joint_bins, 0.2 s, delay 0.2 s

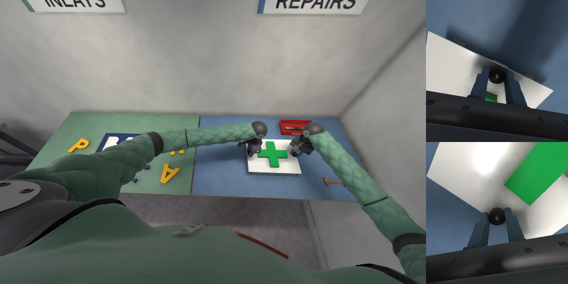R joints 22 42 -36 98 46 -92 61, 703 -349 64, 0 0 -100, 48 88 0, 27. L joints 45 17 -75 94 47 -91 4, 655 -91 63, -1 0 -100, 91 41 -1, 26. Torso joints 930. Base. Camera 136 12 859, 56 13 -82, 22 -98 0

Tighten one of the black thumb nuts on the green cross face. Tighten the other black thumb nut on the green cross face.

120 115 147 128 114 118 207 38 141 129 111 128 139 138 45 40 128 128 128 128
